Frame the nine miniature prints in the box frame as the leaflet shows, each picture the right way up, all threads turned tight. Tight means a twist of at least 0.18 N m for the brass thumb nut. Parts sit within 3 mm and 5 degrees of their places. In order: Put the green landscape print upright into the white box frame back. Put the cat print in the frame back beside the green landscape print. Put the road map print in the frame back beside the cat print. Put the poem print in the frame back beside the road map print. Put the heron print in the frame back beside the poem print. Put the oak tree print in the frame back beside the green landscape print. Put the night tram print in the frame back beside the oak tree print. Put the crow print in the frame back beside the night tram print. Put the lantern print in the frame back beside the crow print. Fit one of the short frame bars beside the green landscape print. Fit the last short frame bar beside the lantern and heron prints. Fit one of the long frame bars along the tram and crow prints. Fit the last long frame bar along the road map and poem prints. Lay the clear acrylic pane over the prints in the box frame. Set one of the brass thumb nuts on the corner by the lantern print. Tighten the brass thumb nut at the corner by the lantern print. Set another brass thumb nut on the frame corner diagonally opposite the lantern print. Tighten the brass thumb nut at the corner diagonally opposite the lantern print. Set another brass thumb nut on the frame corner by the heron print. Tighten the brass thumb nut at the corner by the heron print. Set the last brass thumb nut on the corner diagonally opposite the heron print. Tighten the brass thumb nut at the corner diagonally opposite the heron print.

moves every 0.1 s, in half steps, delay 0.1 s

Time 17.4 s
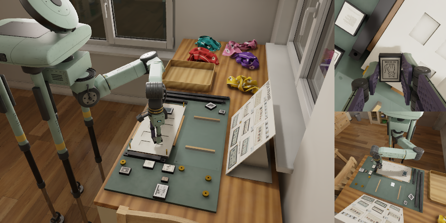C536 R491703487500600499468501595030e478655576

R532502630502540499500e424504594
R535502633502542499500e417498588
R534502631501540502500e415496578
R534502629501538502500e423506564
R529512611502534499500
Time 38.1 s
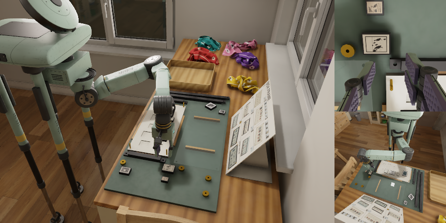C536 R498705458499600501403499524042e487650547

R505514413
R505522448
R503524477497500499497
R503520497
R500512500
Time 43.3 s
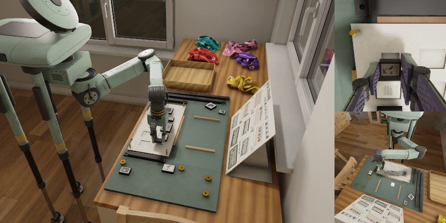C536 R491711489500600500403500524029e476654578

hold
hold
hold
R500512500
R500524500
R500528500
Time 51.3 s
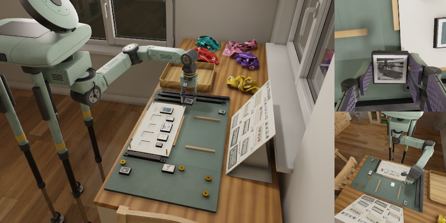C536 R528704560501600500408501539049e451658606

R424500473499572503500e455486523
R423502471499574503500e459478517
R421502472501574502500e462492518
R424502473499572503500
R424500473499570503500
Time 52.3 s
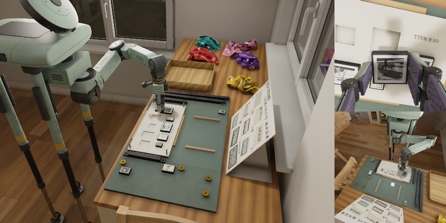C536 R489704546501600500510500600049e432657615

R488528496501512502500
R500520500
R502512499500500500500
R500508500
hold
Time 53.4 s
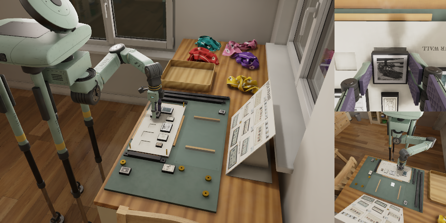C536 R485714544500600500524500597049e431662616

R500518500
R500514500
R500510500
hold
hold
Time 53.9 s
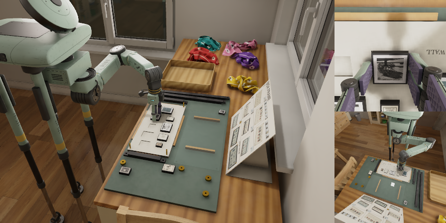C536 R485718544500600500524500597049e431664616

R500504500500500500510
R500504500500500500508
hold
hold
R500488500
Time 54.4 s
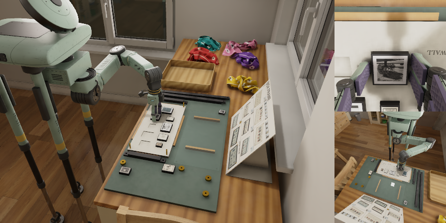C536 R485718544500600500523500597057e431665617

R500472500
R511452500500496500500
R528434504500488500500
R558438509500474500497
R592464514500458500500
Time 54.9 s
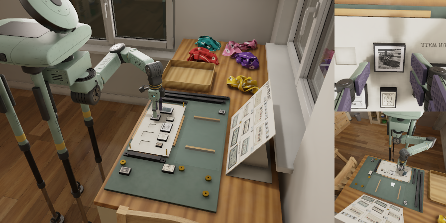C536 R487709544500600500520500598057e432660615

R616490515501448502496
R626500517500444500500
R627502519499442498500
R627502519501442497500
R624502518501444497496
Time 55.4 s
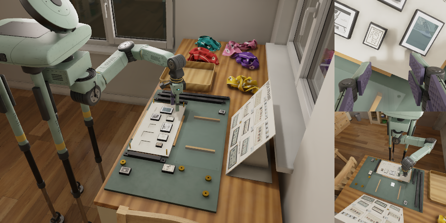C536 R515704549499600499476500597053e447655607

R626502517501444497500
R625502520501444497500
R627502519501442497500
R622502517501444497497
R615502515503448497500
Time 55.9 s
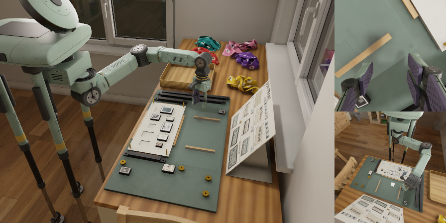C536 R547704553499600499432500573049e466654591

R608504516503452497500
R585506512503462497500
R569510510503470497500
R556512509503476497500
R537520506501484497500
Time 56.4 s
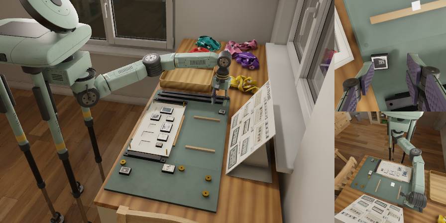C536 R572705557499600499410499543046e483657566

R517524504
R506522504
R503512501
R502506499
hold
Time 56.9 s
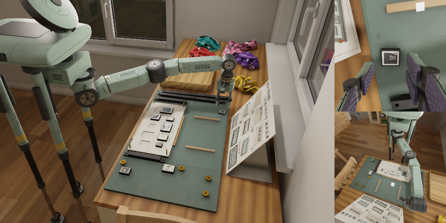C536 R576710558500600500407500536046e487660558

hold
R500502500
R500512500500498500500
R498524501
R498534501
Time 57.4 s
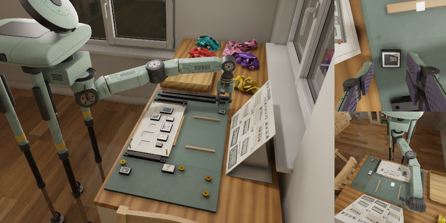C536 R577711557500600500407500536046e487661559

R498536501
R499532498
R500526500
R501516502
hold
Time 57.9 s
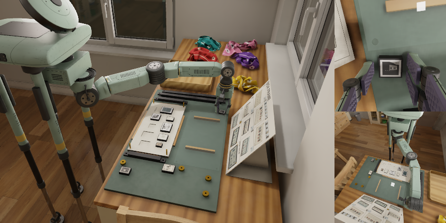C536 R576719558500600500406500535046e486664562

R500502500
R500500500500500500482
R500500500
hold
hold
hold
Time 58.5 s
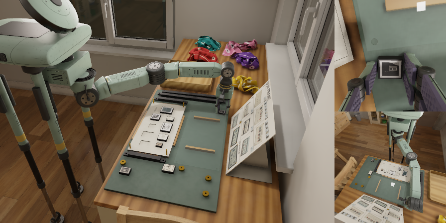C536 R576720558500600500406500535034e486665562

hold
R500500500500500500492
hold
hold
hold
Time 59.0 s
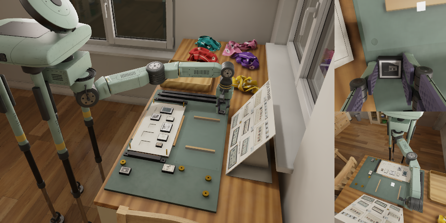C536 R576720558500600500406500535033e486665562

hold
R500482500500500500490
R497460499
R490432498500504500500
R480420493500510500500
R460438486500518500500
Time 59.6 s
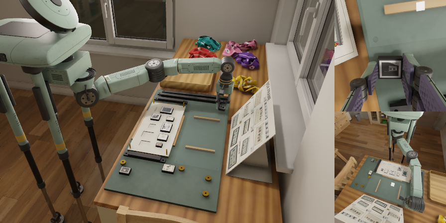C536 R575710557500600500407500537033e486661562

R440470479500526500500
R424492479501532502500
R408496471499540503500
R392498464497546503500
R380500461497552503500
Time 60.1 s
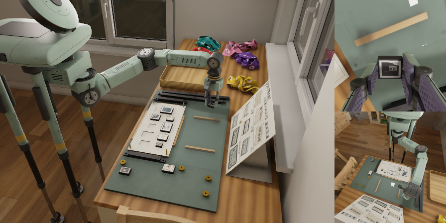C536 R557704551501600501421500561033e474654581

R380500461499552503500
R377502460499552503500
R376500461499554503500
R381500463500552504500
R380502461500552504500
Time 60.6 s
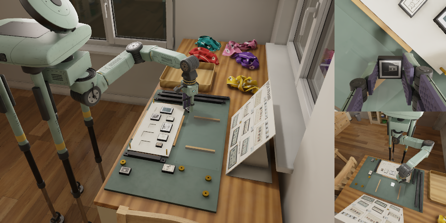C536 R526703541502600500457500590033e458653599

R380502461500552504500
R377500460499554503500
R380500461499552503500
R382502460499552503500
R397512465499546503500
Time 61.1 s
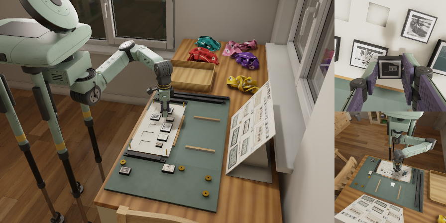C536 R495704531501600501501499600033e448654606

R417524472499536503500
R452530483497522503500
R480530493e498512501
R497522499
R500514500
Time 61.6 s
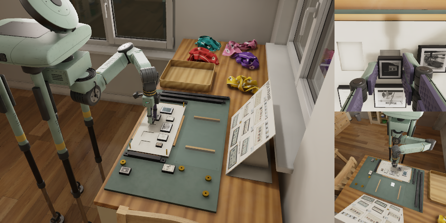C536 R480710526500600500524500597033e445658609

R502506499500500500500
hold
hold
hold
R500514500
R500526500
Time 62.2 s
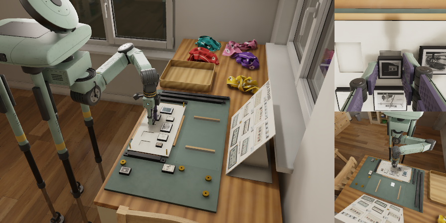C536 R481711526500600500524500597033e445658609

R500528500
R500520500
R500518500
R500516500
R500510500
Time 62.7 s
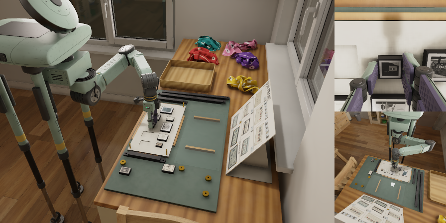C536 R481717526500600500524500597033e445661610

hold
hold
R500504500500500500510
R500504500500500500508
hold
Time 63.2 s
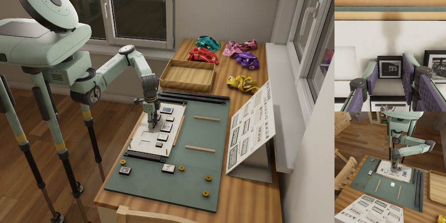C536 R481718526500600500524500597034e445661609

hold
hold
hold
R500490500
R500472500
R502450490500494500500
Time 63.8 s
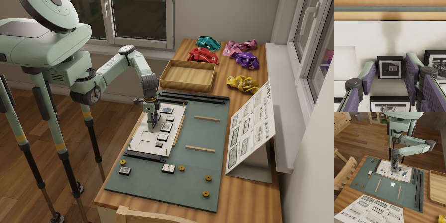C536 R481717526500600500524500597041e445661609

R506432474500484500500
R516440446500468500504
R527466413500448500500
R532492389501434502507
R534502382500428500500
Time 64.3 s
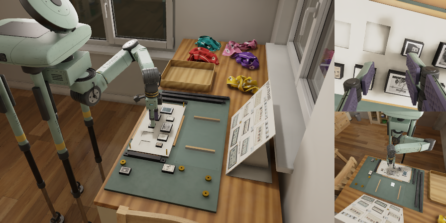C536 R485705513500600500496500600047e454650601

R534502382499428498503e582474399
R534500382497428499500e582506399
R534500382497428499504e573508394
R535502382499428498500e565510391
R536500383499428498504e556512388
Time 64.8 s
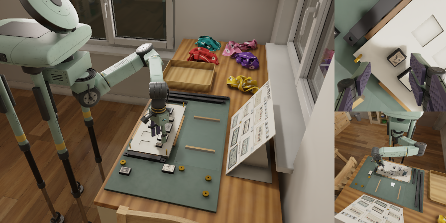C536 R493705483500600501437499577055e475645575

R534502384497430499500e543506389
R532506389499432498500
R530510399499438498500
R522516428499454498500
R513524462
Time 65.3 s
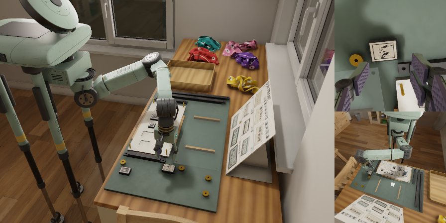C536 R501706455499600501404499530058e486645546

R506526489497492499503
R502518499497498499503
R500510500499500498503
hold
hold
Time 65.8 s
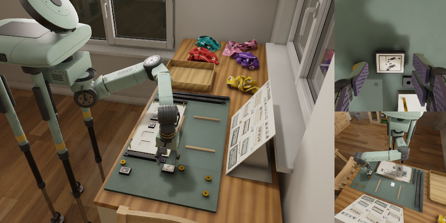C536 R502710452500600500403500523061e487647541

hold
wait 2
R500512500
R500526500
R500534500
R498536501
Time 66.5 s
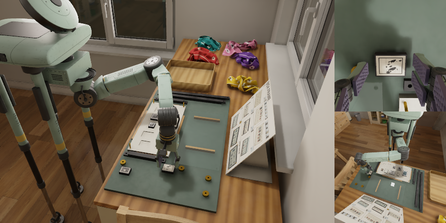C536 R503713452500600500403500523061e487648541

R498532501
R500526500
R500516500
hold
hold
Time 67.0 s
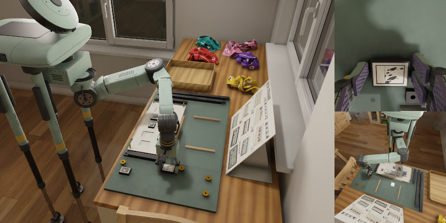C536 R502720452500600500403500524061e488651541

R502500499500500500485
hold
R500500500
hold
hold
hold
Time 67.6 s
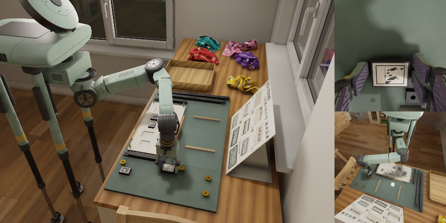C536 R502720452500600500403500524060e488651541

hold
hold
hold
R500500500500500500492
hold
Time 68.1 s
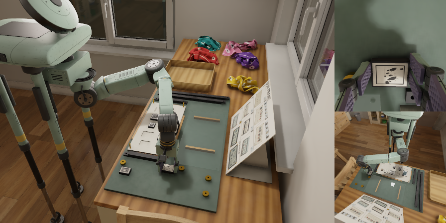C536 R502720452500600500403500524052e488651541

hold
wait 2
R500482500500500500490
R498460501
R497432508
R490420524
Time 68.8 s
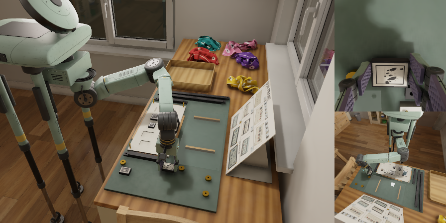C536 R502716452500600500403500524052e488649541

R472438557e483478559
R455468590e484510593
R448492610e477520611
R447498617
R446500615
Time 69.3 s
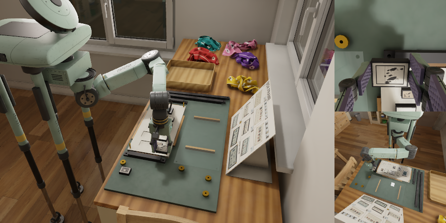C536 R494704469501600499403501524052e483646559

R444502616
R445502614
R445504609
R453514595
R464528571
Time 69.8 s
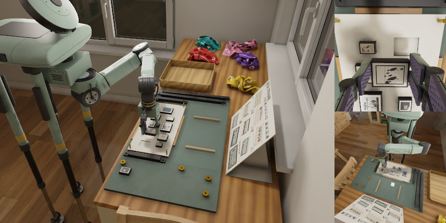C536 R480704498501600500403501524052e467648588

R480534541
R493530514
R498520501
R500512500
R500506500
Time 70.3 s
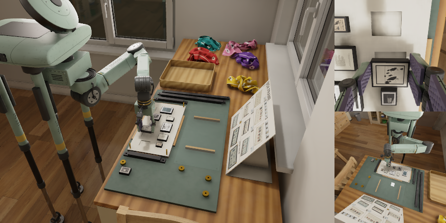C536 R475710508500600500403500524052e460653597

R500504500
hold
hold
hold
R500512500500498500500
R500524500
